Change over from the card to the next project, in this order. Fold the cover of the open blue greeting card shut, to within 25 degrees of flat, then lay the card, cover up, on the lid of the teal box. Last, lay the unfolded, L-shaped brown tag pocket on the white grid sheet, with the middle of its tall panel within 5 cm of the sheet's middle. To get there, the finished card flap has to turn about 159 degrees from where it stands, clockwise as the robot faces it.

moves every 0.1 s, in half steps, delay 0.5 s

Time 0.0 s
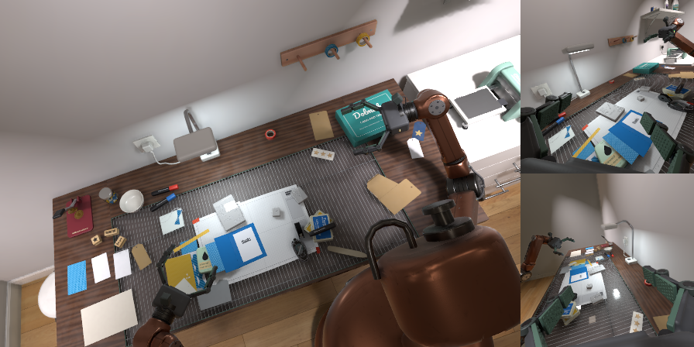C563 R537745402404526487483487598138e637793366 L410764309532523592581543461138e434807195

hold
R500496500 L500496500
R501486498e510482497 L501486498e496480486
R501474498e515464496 L501472498e496460478
R503458497e521446492 L501458498e497440472
R503446497e521434492 L501446498e497428474
R501436498e519426495 L502436499e496420476
R500432500e515422496 L501430498501500502500e495418481
R502434499e513426495 L499434498e498422484
R502436499e511428495 L499436498e500424485
R500440500e511432493 L500440500e501426487
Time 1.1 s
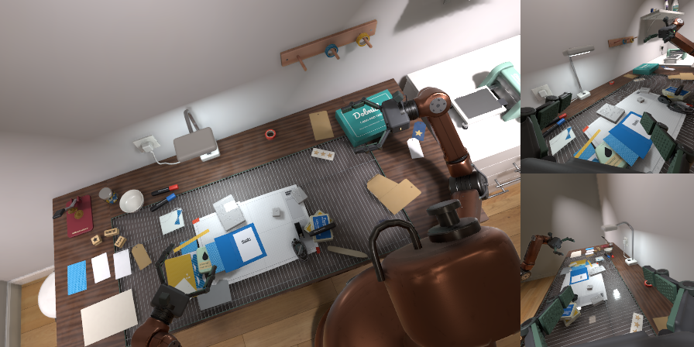C563 R537742402404527487483487598138e639789366 L410761308532522592581543461138e433802193

R500442500e511434493 L500442500e503430489
R499442498e509434494 L502444499e504432491
R500442500e509434494 L500444500e504432491
R500440500e509434494 L500442500e502430491
R500444500e509436494 L500444500e504432493
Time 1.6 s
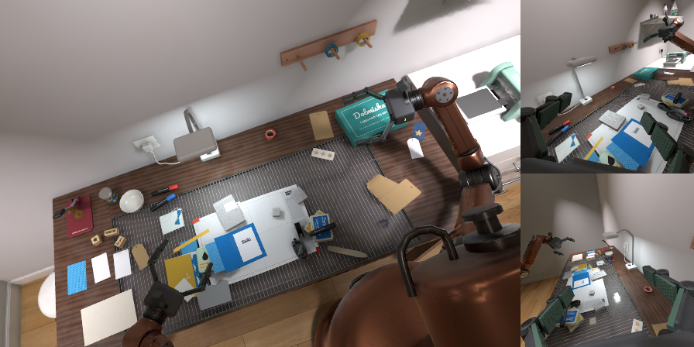C563 R538729401404527487483487598138e642774365 L410748308532523592581544461138e432786189

R500444500e509436494 L499444498e504432493
R500442500e509434494 L500442500e502432493
R500442500e509434496 L500442500e502432493
R500444500e509436496 L500444500e502434493
R500446500e509436496 L498444501e502434493
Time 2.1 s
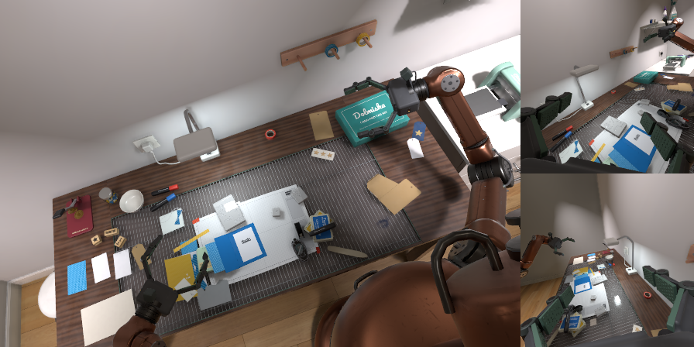C563 R538718401404526487483487598138e643761364 L411736308532522592581544461138e433772187

R500446500e507436496 L498444501499500498500e502434493
R500444500e509436496 L500446500e502434493
R500446500e509436496 L500446500e502434491
R498452501e511438493 L500452500e504438491
R498462501e510446491 L500462500e504444491
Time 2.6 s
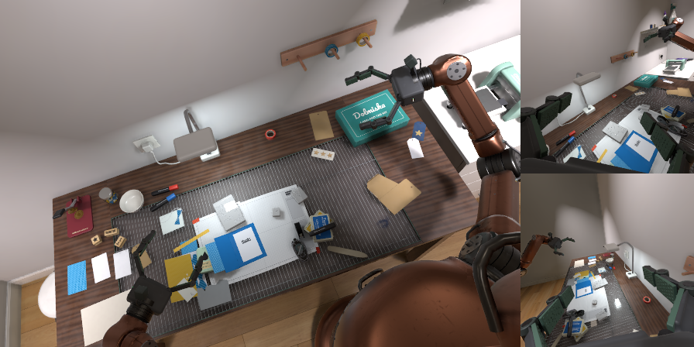C563 R538707401404526487483487598138e645748363 L410726308532522592581544461138e433759186

R499474502e511460493 L500476500e504458491
R500488500
hold
R500498500 L498498501
hold
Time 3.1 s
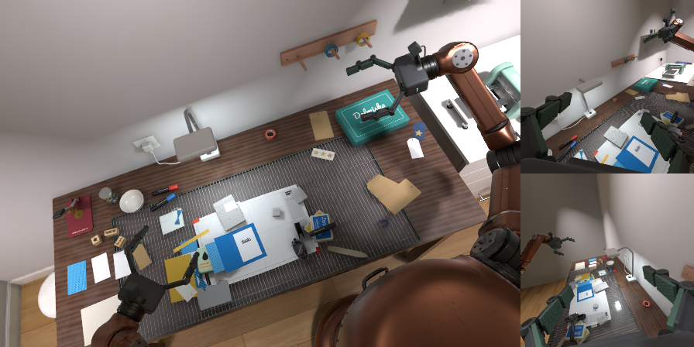C563 R537696401404527487483487598138e646735362 L410714308532522592581543461138e433746185

hold
hold
L503510497499498504460
L508526492497498511460
L515554486495496522460
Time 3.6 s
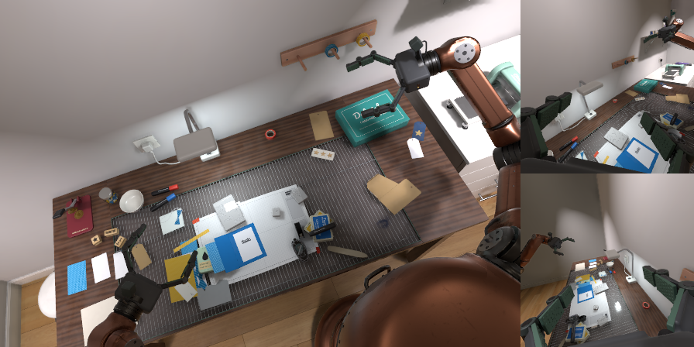C563 R537693402404527487483487598138e648730361 L410712309532522592581543461138e434741183

L520574480494496531460
L525594477491494537460
L527600476490494542460
L528606474491494544460
L528608474491494546460
L526608474491492546460
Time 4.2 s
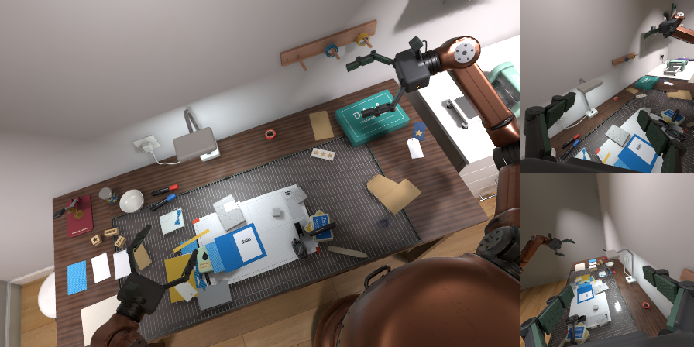C563 R537693402404527487483487598138e648730361 L411714308530524592580546461127e435742181

L526606474489492546460
L526604474489492546460
L528604474489494546465
L529604476489494546500
L529604476491494546500
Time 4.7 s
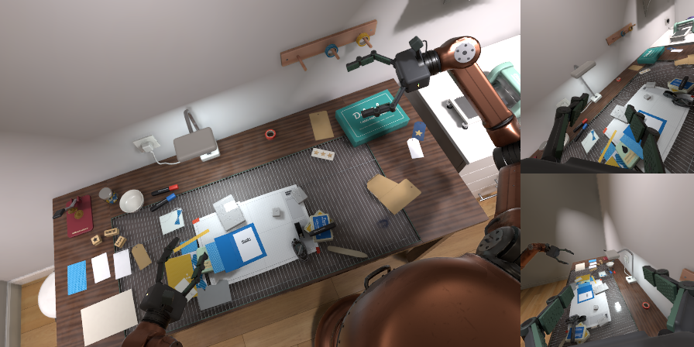C563 R537693402404527487483487598138e648730361 L415733304519536591568563461082e443747170

L526604474491492546500
L528606474491492546500
L526606474489492546500
L528606474489492546500
L526602474491492544500
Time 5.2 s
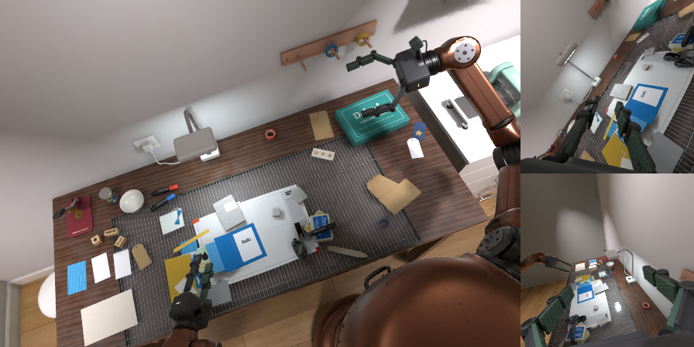C563 R537693402404527487483487598138e648730361 L421756298499546589545579459033e454754161

L527598476490494542500
L522580480492494533500
L517560485494496526500
L510536491
hold
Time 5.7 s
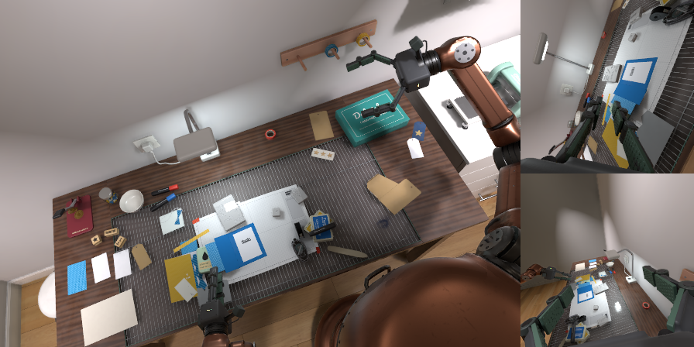C563 R537693402404527487483487598138e648730361 L426777294480549585521587455025e473767158

L501506498499500502500
hold
hold
hold
hold
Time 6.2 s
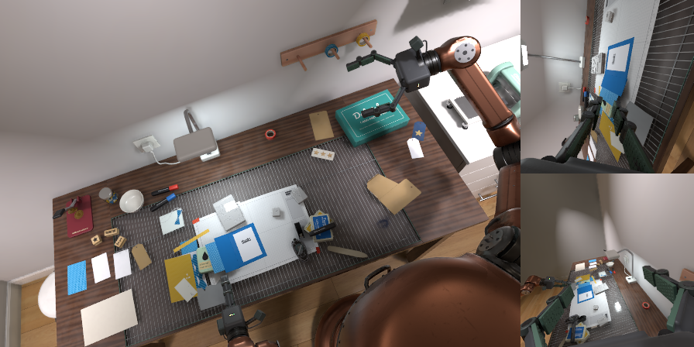C563 R537693402404527487483487598138e648730361 L430792290466547582503587451025e492774158

L498514507
L493530514
L490548523
L485558529
L486560533
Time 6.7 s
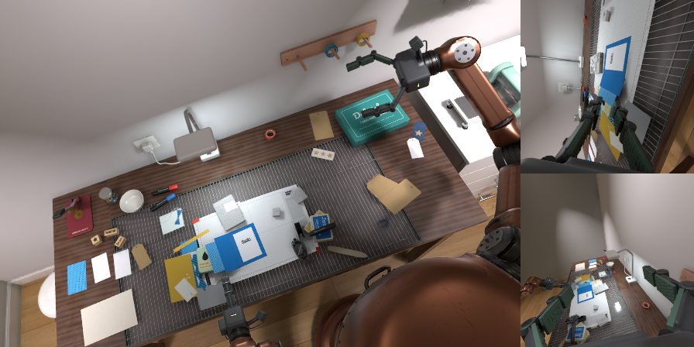C563 R537693402404527487483487598138e648730361 L431793290466547581502587450025e493775158

L486552535
L486536533
L486520533
L487508530
L489502528
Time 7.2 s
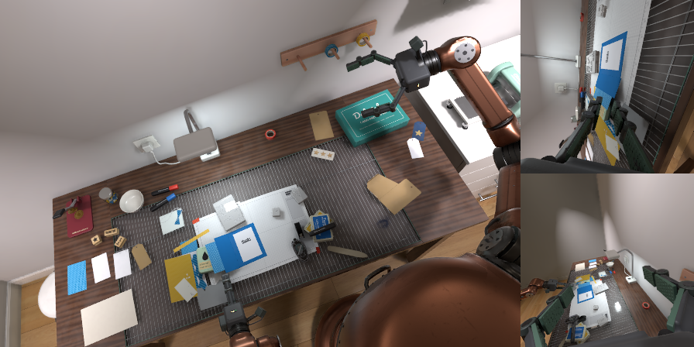C563 R537693402404527487483487598138e648730361 L429800293466547581502587451025e493776161

L493502520
L495502512
L497502505
hold
L499500502500500500476
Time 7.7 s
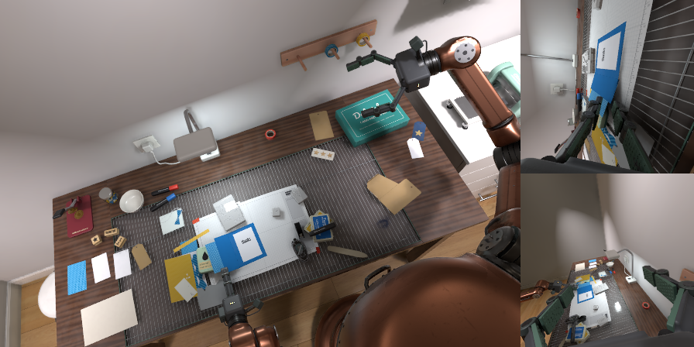C563 R537693402404527487483487598138e648730361 L426806300466547581502587451024e492779168

hold
hold
hold
hold
hold
hold
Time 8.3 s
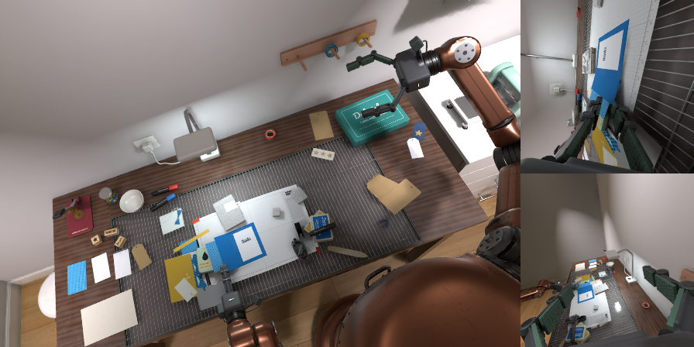C563 R537693402404527487483487598138e648730361 L425806302466547581502587450024e491780171

L499500498
hold
hold
hold
L502484501499502502500
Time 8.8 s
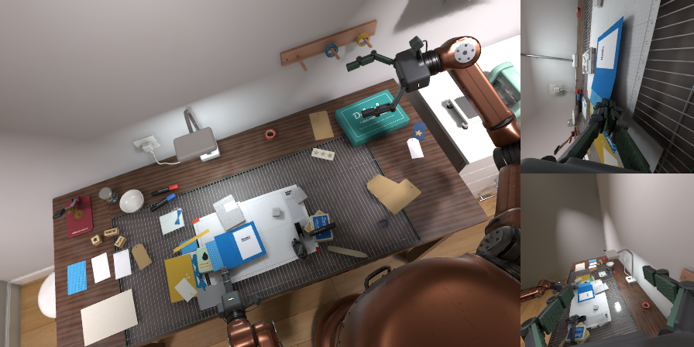C563 R537693402404527487483487598138e648730361 L425806302466547581502587451003e491780171

L504464507496504507500e479494497
L507436513492510517500
L511418518490514523500
L515420519486518533500
L517434516484522535500
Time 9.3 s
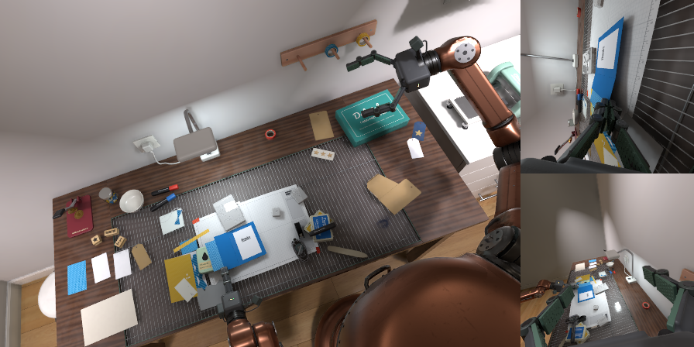C563 R537693402404527487483487598138e648730361 L425806302466547582502587451002e491780171

L514452513483524539500
L513468511483524539500
L513476511484524541500
L517482510484524541500
L517484510484524541500
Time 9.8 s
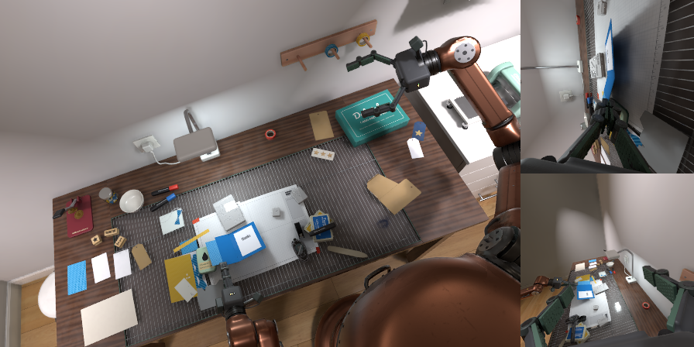C563 R537693402404527487483487598138e648730361 L427794305465547581486583446000e485778171

L517486510483524539500
L517486510483524539500e451472496
L517488510483524539500
L518488512483524539500
L518490512482524540500
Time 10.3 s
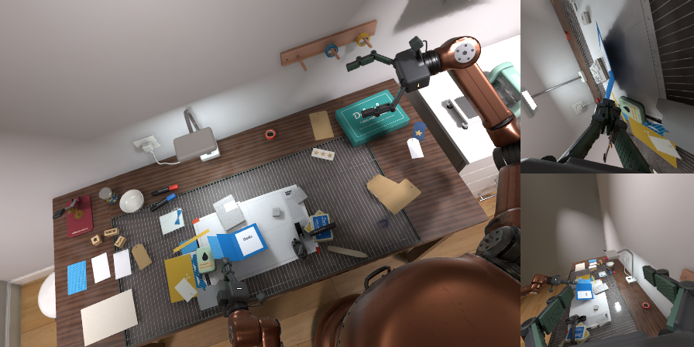C563 R537693402404527487483487598138e648730361 L430787307465547581456568442000e476774170

L518490512482524542500
L518492512484524541500
L519494509484524541500
L519496509483524539500
L519496509483524539500
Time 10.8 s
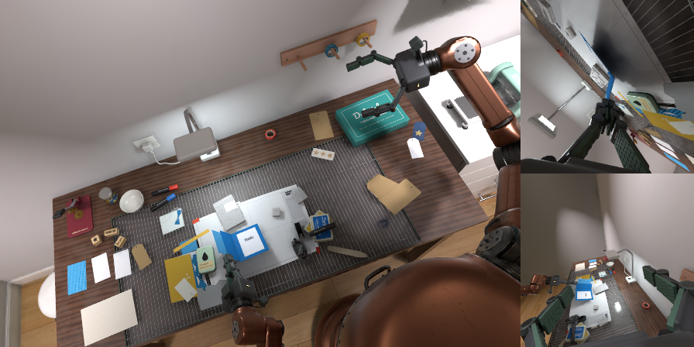C563 R537693402404527487483487598138e648730361 L433785309466547581433548444000e468769169

L519496509483524539500
L521498509482524540500e459470511
L520500507482524540500e459470511
L520500507483524539500e462472512
L520502507484524541500e466474511
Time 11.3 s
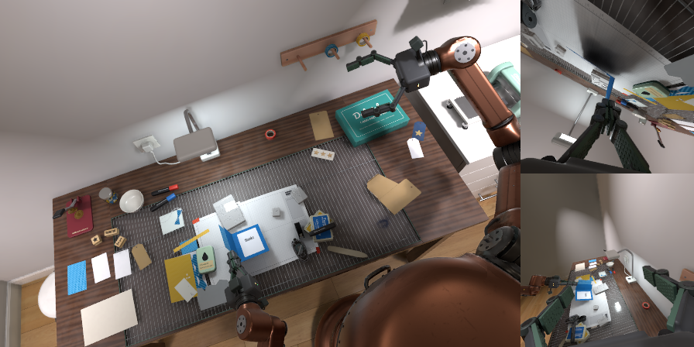C563 R537693402404527487483487598138e648730361 L437784311465547581413518453000e461765170

L522504507484524541500
L522504505484524541500
L521508503482524540500
L521508503482524540500
L519510503482524540500
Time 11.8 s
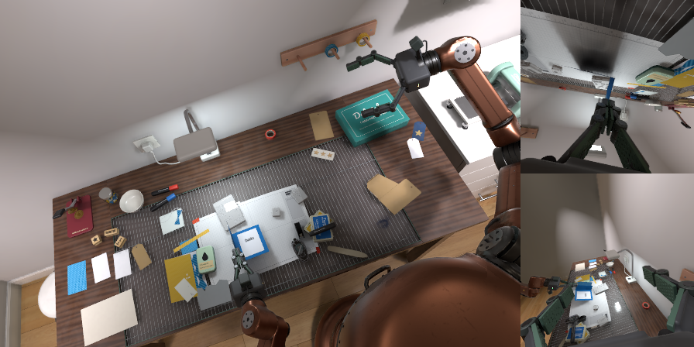C563 R537693402404527487483487598138e648730361 L441783313466547581406488467000e454760172

L519510501483524539500
L519512501483524539500
L518512499483524539500
L518514499483524539500
L516514498483524539500
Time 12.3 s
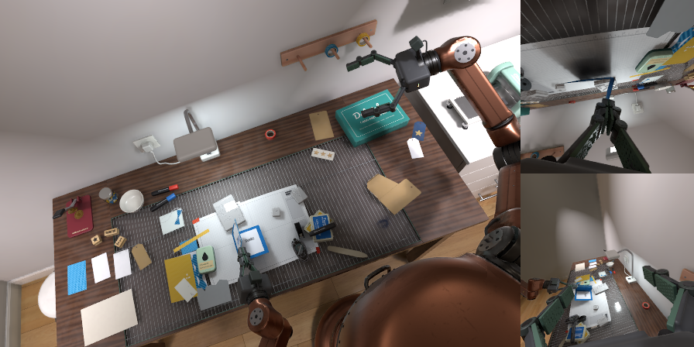C563 R537693402404527487483487598138e648730361 L445784314466547581409461484000e448756175

L516516498483524539500e477478516
L515516496484524541500e477478516
L515516496482524542500
L513516495482524540500
L511516495483522539500
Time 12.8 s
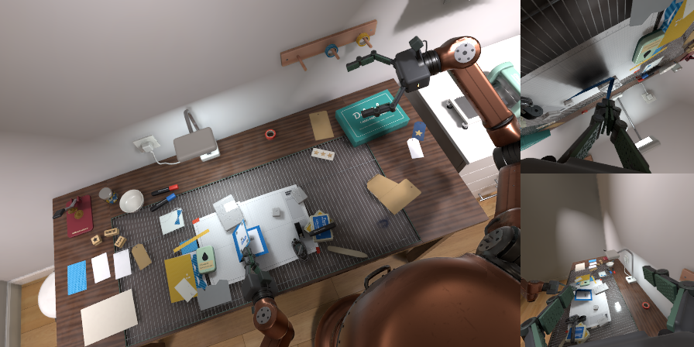C563 R537693402404527487483487598138e648730361 L449787314466547581424435505000e444752177

L509516494484520535500
L509516494487518530500
L505510497490514523500
L503506497
hold
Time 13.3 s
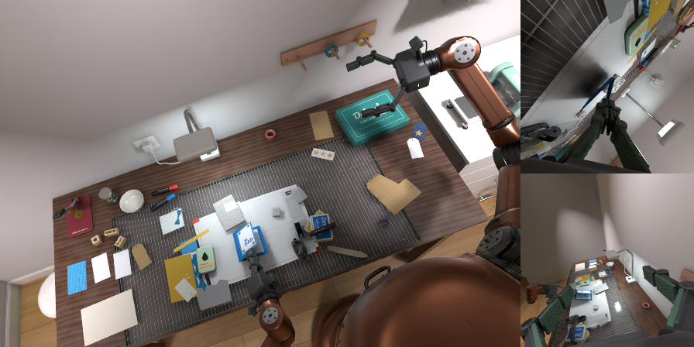C563 R537693402404527487483487598138e648730361 L452790314466547581447419525000e440748180

hold
L502500499
hold
hold
R498512494504500499460 L503486503
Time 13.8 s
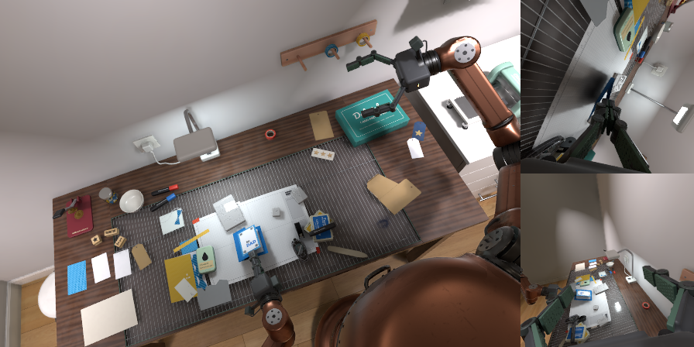C563 R537693402404527487483487598138e648730361 L453793313466547581465413535000e438746182

R499526488510500497460 L508468506499502498500
R498552478518498497460 L514436513499506498500
R498576468526498495460 L522412519499508496500e465456526
R496598460531496494460 L538398534500514494500e461450541
R494610454537496492460 L556400547500518492500e462452560
R494616452539496492460 L574416563499524488500
R494618452541494491460 L588436576498526486500
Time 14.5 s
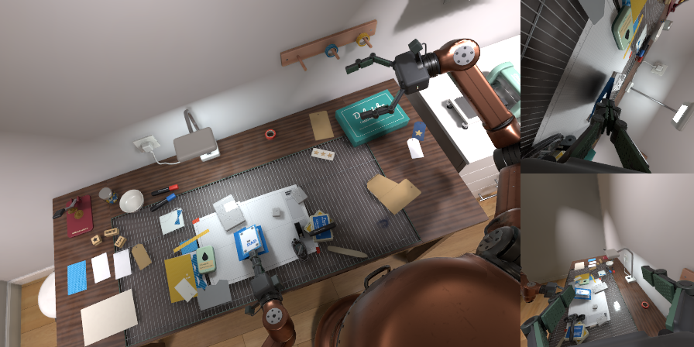C563 R537695401405528488483485597132e648731361 L454790314466547581465413536000e437745182

R496620452541494489460 L599456586498530484500
R496620452543494489460 L606470588500532484500
R495620450541496491460 L606480590500532484500
R495620450541496491460 L608482590500532484500
R495620450541496491460 L606484590498532484500e504484609
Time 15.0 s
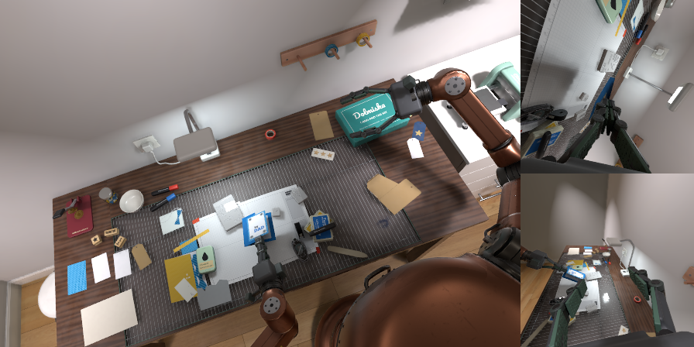C563 R536715393406533493480464591088e652740352 L463772322478549584465415540000e430737191

R494618452541496491500 L606484590498532484500e506478610
R494612454539496490500 L601484587498532486500
R495604456535496491500 L594486581498528486500
R497582464529496492500 L577488565499524488500
R497562472521496494500 L558490549500518492500
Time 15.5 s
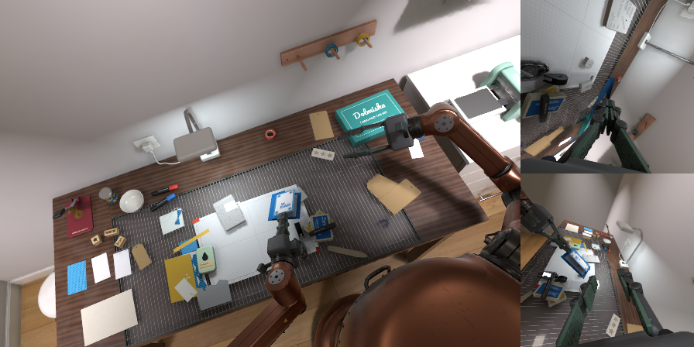C563 R535739383408540501475441577042e657751338 L483767340501551586465419548000e429736210

R498536484 L534494528
hold
hold
hold
hold
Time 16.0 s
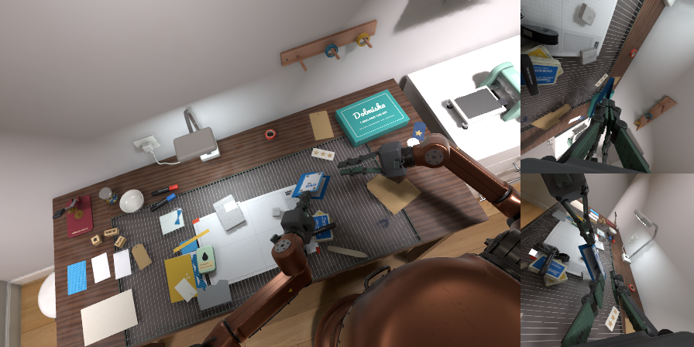C563 R534759375410543509470425559016e660759323 L502764356522551583468423555000e431732231

R488506501
R474514503
R457522503
R448526505 L500500500499500498500
R450526505e458524513
R454522506
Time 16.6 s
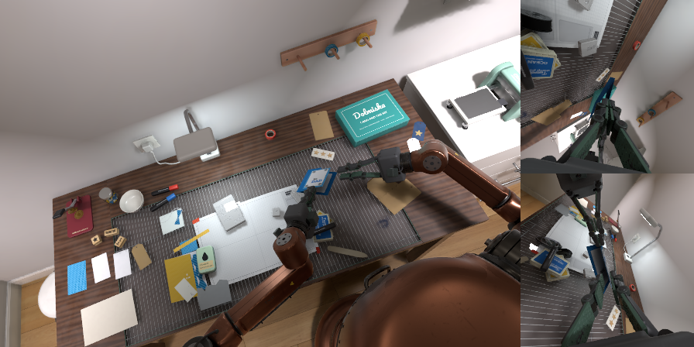C563 R534763374411544510469423556016e661761320 L505764359526550583469423556000e432731235

R462518504
R468514502
R478510502
R486506502
hold
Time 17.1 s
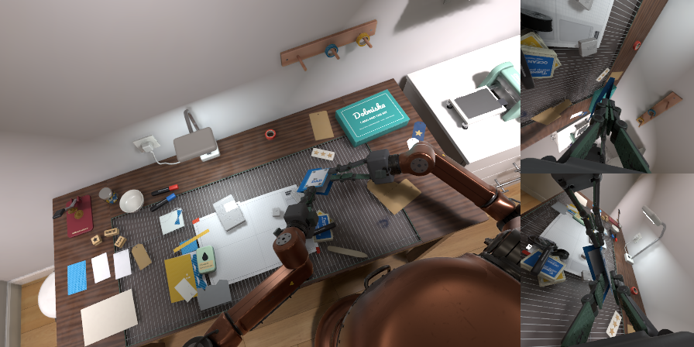C563 R526766374411544510468424556016e655764323 L505764359526550583468424556000e432731235

hold
hold
R499500498500500500484
hold
hold
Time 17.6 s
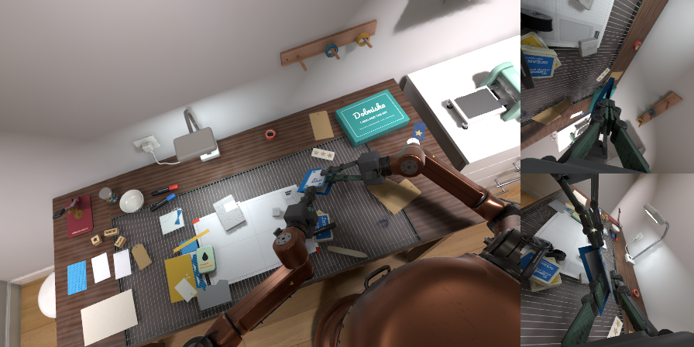C563 R520770375411544510468424556016e650766325 L505764359526550583468424556000e432731235

hold
hold
hold
hold
hold
hold
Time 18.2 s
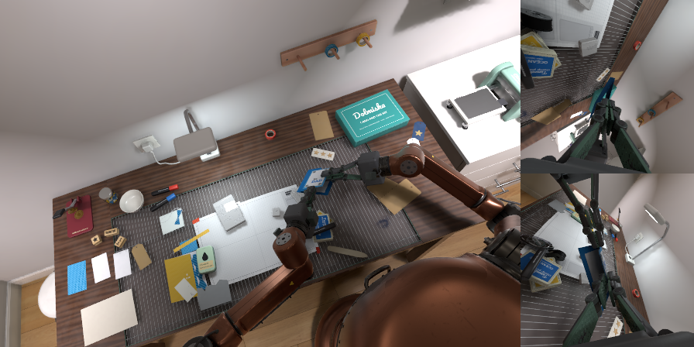C563 R520770375411544510468424556002e650766325 L505764359526550583468424556000e432731235

hold
L498498501500500500508
hold
L499496496
L499492488
L496488478
L493484473
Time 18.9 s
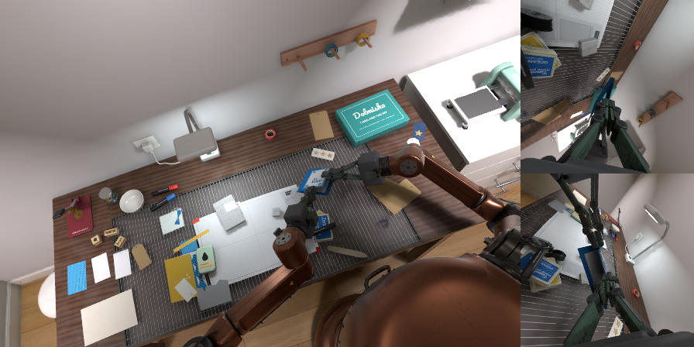C563 R520770375411544510469424556000e650766325 L505764359526550582468424556000e432731235

R506500507502502499500 L486478462500500500526
R513502519504506499500 L478470448
R529504540505512497500 L457466437500496500500
R547508562509520494500 L435468432500492500500
R563512583512526489500 L410474439500486500500
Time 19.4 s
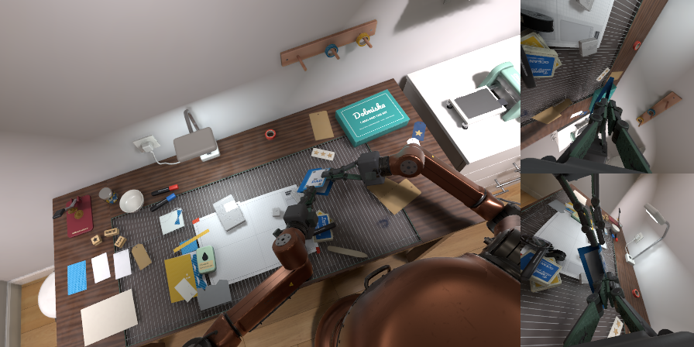C563 R520770375411544510468424556000e650766325 L505763357526550582468424556004e432731234

R575514598515530488500e529484492 L388484451500480500500
R582514607517534485500e527486491 L379492463500478500500
R585516610517536485500 L378498470500476500500
R585516612517536485500 L394500476500478500500
R585516612517536485500 L416500481500482500500
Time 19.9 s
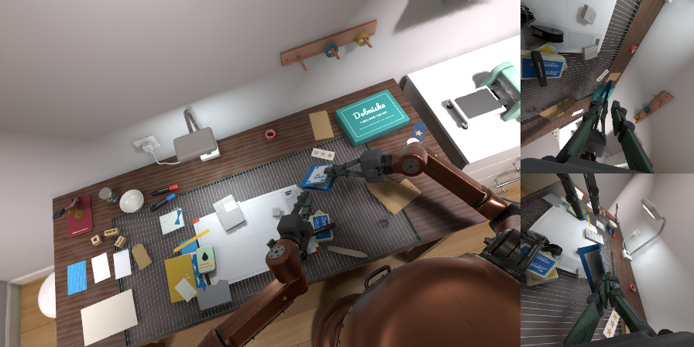C563 R523770379412545514470423556000e652765325 L500758349525550583468424556021e427726224

R586516614517536485500e505498497 L445500488
R587516612519536485500e497504497 L469500494501494502500
R587514612519536485500e491510496
R587514612519536485500
R585514612517536485500
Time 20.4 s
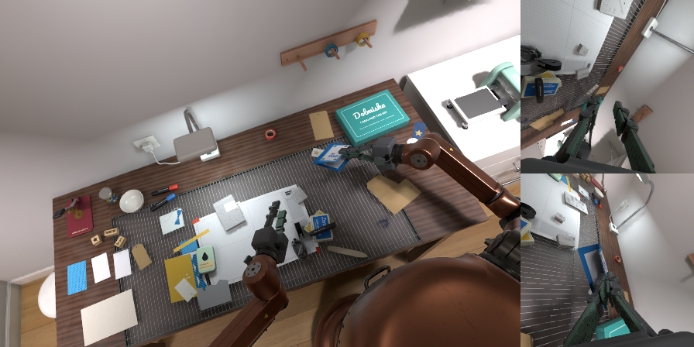C563 R539773400422550538475419554000e657762323 L477756339513550586460424551030e423721207

R585516612517536485500
R582514609517536487500
R581514603517534487500
R571512589513530488500e463520508
R556510570512524491500
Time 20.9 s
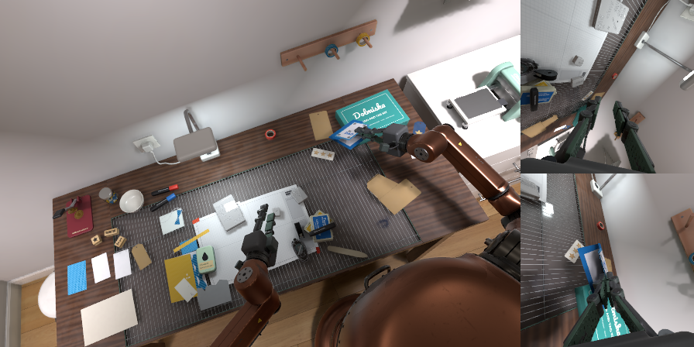C563 R554776421437551559479416550000e657762323 L469756338508550586458424549030e422721202

R535504547507516494500
R519504524
hold
hold
hold
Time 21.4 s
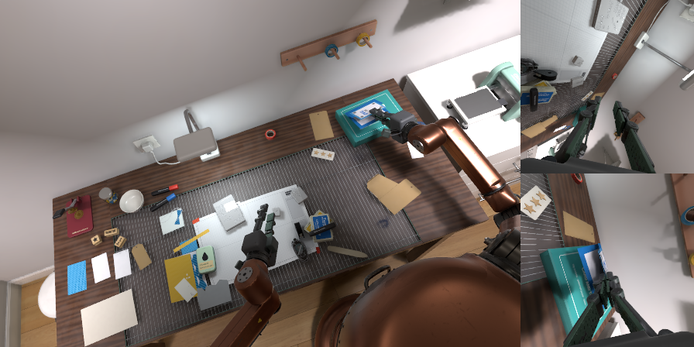C563 R572780444459547578482412544000e653764325 L469756338508550586458423549030e422721203

hold
R499512498504500501500
R501524498509500504500
R503540495514500505500
R502546493516500506500
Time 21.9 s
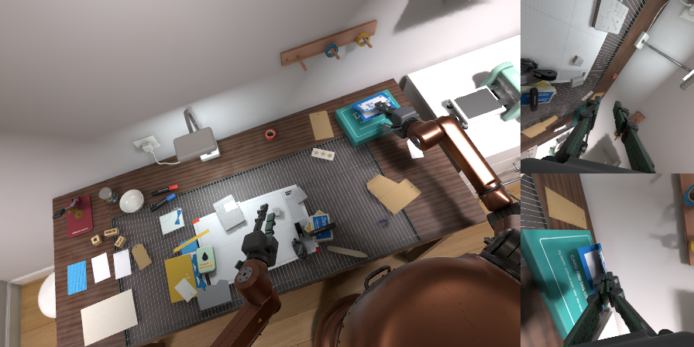C563 R576780450466546582483411542000e650766326 L469756338508550586458423549030e422721203

R502550493518500506500
R502552493519500508500e483528457
R502550493518500506500e477530459
R503544495516500506500e474528463
R501530496
R501516498
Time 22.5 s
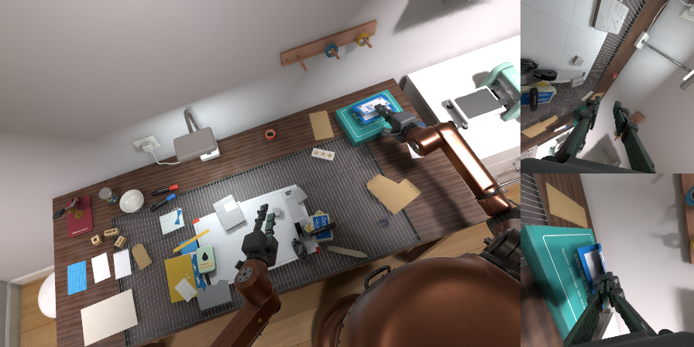C563 R576784450465541584484409538000e649768322 L469756338508550586458423549030e422721203

hold
hold
hold
R501500498498500499510
R502500493495500497500
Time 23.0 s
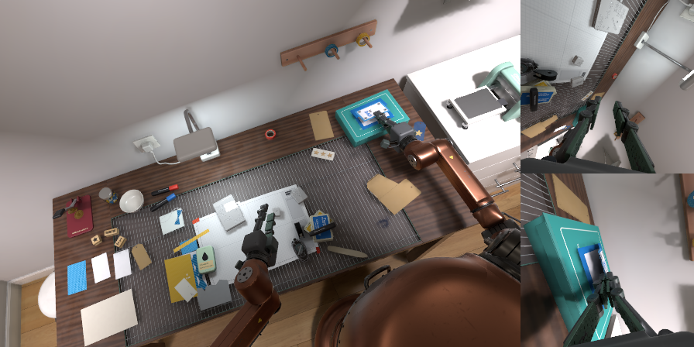C563 R577794449464529588489404527000e646773315 L469756338508550586458423549030e422721203

R508496483
R512494474496500499500
R514486465496500499500
R515478461491500498500
R516458457484500494500
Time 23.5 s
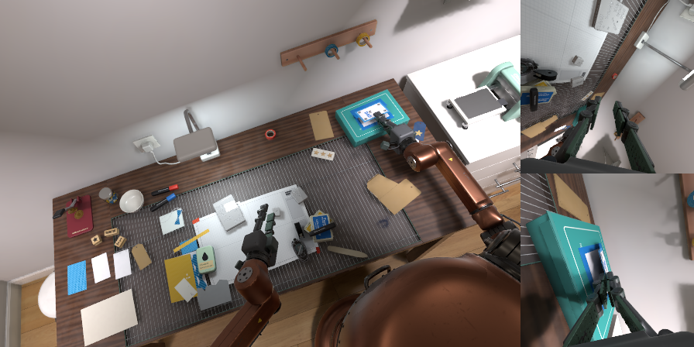C563 R577795449464528589489404526002e645773314 L469756338508550586458423549030e422721202

R519444454477500492500
R517438456477500490500
R515448463479500491500
R510466475486500493500
hold
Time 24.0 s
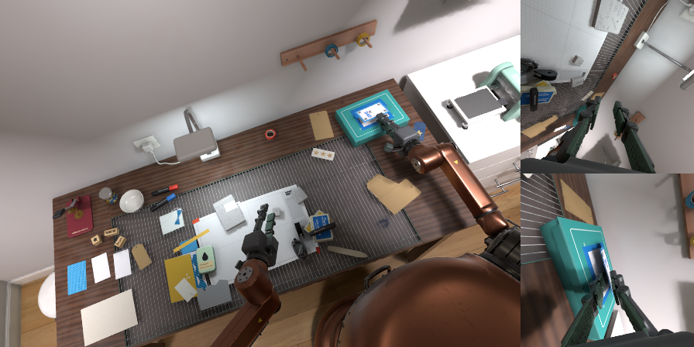C563 R579793443464533587488406530016e647774310 L470756338508550586458423549030e422721203

hold
hold
hold
hold
hold
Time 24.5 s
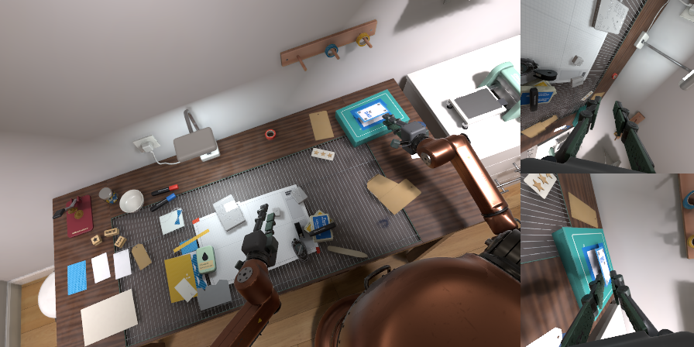C563 R582784436466545582483411542016e651772309 L469756338508550586458423548030e422721202

R513494501500502500500 L507502504503504503500
R527486501500506500500 L517506508504508507500
R554476502500510500500 L533512516508516516500
R575466503500514500500 L545516523512522524500
R598458503500518500500e526490483 L553522528516528529500
R611452504500522500500 L560522530518532530500
R613450504500522500500 L560524530517532533500
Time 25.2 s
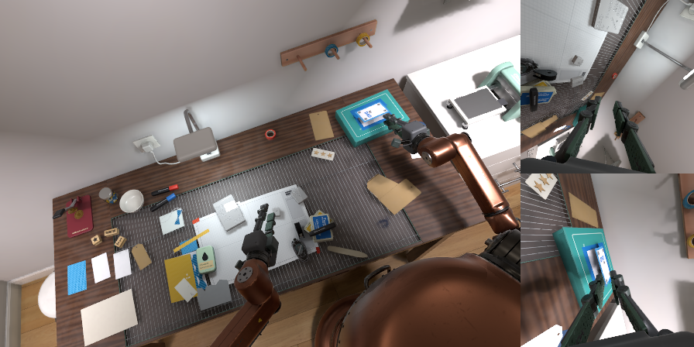C563 R583783435467547582482412543016e651772310 L470756338509550586459423548030e422721203

R604454504500520500500 L562524531519534532500
R585462502500516500500 L560524532519534532500
R563472502500512500500 L560524530519534532500
R538482502 L560524530517532533500
L560524530517532533500
